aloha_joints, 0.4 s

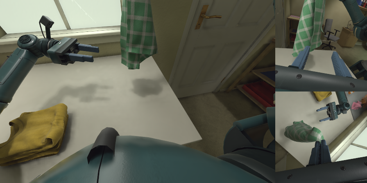R joints 125 16 -67 37 -68 114 -117, 507 -113 1290, 9 49 -87, 31 81 49, 2. L joints 61 31 -44 76 137 -81 -68, 492 55 1029, -29 -95 -10, -96 30 1, 56. Torso joints 300. Base. Head -14 48. Camera 106 -19 1225, 64 -16 -75, -24 -97 0
[1.065, 0.539, -0.760, 1.335, 2.389, -1.415, -1.181, 0.51, 2.181, 0.272, -1.164, 0.653, -1.182, 1.994, -2.050, 0.02, 0.300, 0.000, 0.000, 0.000, -0.241, 0.846]

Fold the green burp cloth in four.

[1.087, 0.484, -0.805, 1.382, 2.377, -1.348, -1.147, 0.22, 2.182, 0.271, -1.164, 0.651, -1.182, 1.995, -2.052, 0.02, 0.299, 0.000, 0.000, 0.000, -0.240, 0.846]
